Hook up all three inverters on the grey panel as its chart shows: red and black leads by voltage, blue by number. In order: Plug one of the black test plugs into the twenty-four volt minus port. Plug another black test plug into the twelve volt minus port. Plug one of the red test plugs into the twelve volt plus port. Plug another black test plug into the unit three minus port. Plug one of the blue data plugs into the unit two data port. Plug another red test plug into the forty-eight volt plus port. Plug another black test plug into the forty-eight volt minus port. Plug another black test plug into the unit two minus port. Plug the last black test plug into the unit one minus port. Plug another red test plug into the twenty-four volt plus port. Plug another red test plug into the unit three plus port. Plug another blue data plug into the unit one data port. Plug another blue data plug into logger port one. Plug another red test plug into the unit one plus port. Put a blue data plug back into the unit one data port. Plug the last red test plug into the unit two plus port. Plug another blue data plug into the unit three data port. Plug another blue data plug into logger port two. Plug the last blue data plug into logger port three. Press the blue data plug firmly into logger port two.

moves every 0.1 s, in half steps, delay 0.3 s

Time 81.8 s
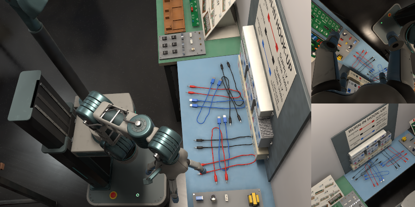C560 R476760329500600500503500600160t500407658i593500658m500593658r407500658e416713368

hold
hold
hold
R503504506500502500500t500507500i493500500m500493500r507500500
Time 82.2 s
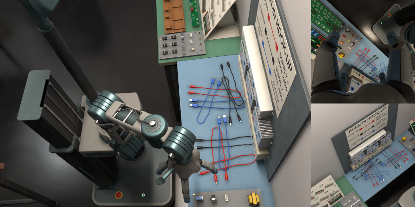C560 R482760329500600500503500600160t500407658i593500658m500593658r407500658e424713368

R503506511t500512500i488500500m500488500r512500500
R505508513500502500500t500511500
R506508514500504500500t500511499i489500499m500489499r511500499
R509512519500506500500t500511500i489500500m500489500r511500500
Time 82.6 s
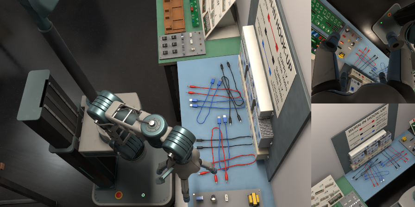C560 R483760330500600500504500600160t500411658i590500658m500590658r410500658e424713368

R512516525500506500500t500511500i489500500m500489500r511500500
R514520529500506500500t500512500i488500500m500488500r512500500
R514522532500506500500t500511500i489500500m500489500r511500500
R516524536500508500500t500511500i489500500m500489500r511500500
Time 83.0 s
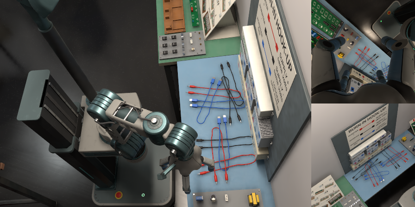C560 R485763334500600500507500600127t500427658i574500658m500574658r426500658e424713370

R517524540500510500500t500512500i489500500m500489500r511500500
R519528544500510500500t500512500i489500500m500489500r511500500
R521530546500510500500t500512500i488500500m500489500r512500500
R522530547500510500500t500512500i488500500m500488500r512500500
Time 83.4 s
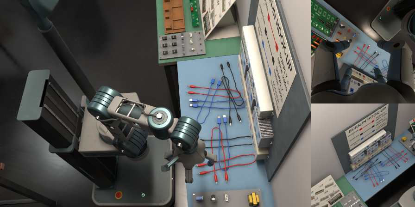C560 R488768341500600500513500599101t500441658i561500658m500561658r439500658e424713373

R522530547500512500500t500512500i488500500m500488500r512500500
R522530547500512500500t500512500i488500500m500488500r512500500
R521530546500510500500t500513500i487500500m500487500r513500500
R521530546501510499500t500513500i487500500m500487500r513500500
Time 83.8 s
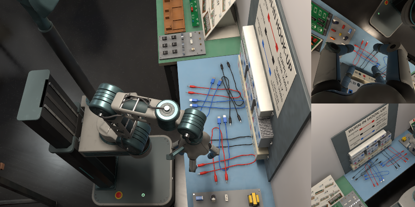C560 R492775351500600500521500598072t500457658i548500658m500548658r452500658e425713376

R522530547501512499500t500506500i487500500m500487500r513500500
R521530549500512500500t500506500i494500500m500492500r506500500
R521532549500510500500i494500500m500494500r506500500
R522532547501510499500t500504499i495500498m500495498r505500498
